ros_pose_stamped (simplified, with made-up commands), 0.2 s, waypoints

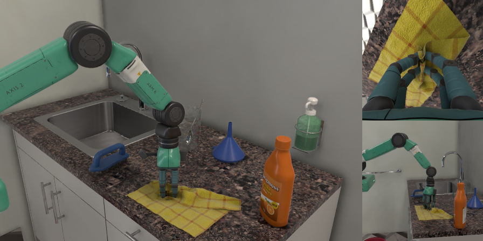R 580 -175 19, -10 -12 -99, 66 74 -16, 0, tips 18 -7 149, 18 9 149, -18 8 148, -18 -8 148. Camera 8 -855 636, 62 68 -39, 74 -67 1
pose: {position: {x: 0.5799, y: -0.1749, z: 0.0189}, orientation: {x: -0.356, y: -0.931, z: 0.074, w: 0.028}}
gripper: {position: 0.0002}
thumb: {thumb_x: 0.0182, thumb_y: -0.0073, thumb_z: 0.1487}
index: {index_x: 0.0184, index_y: 0.0089, index_z: 0.1485}
middle: {middle_x: -0.0184, middle_y: 0.0078, middle_z: 0.1483}
ring: {ring_x: -0.0184, ring_y: -0.0081, ring_z: 0.1483}

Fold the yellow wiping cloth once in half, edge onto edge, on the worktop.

pose: {position: {x: 0.5801, y: -0.1747, z: 0.0188}, orientation: {x: -0.356, y: -0.931, z: 0.074, w: 0.027}}
gripper: {position: 0.0004}
thumb: {thumb_x: 0.0182, thumb_y: 0.0301, thumb_z: 0.1223}
index: {index_x: 0.0184, index_y: -0.0401, index_z: 0.1082}
middle: {middle_x: -0.0184, middle_y: -0.0396, middle_z: 0.1086}
ring: {ring_x: -0.0184, ring_y: 0.0389, ring_z: 0.1086}
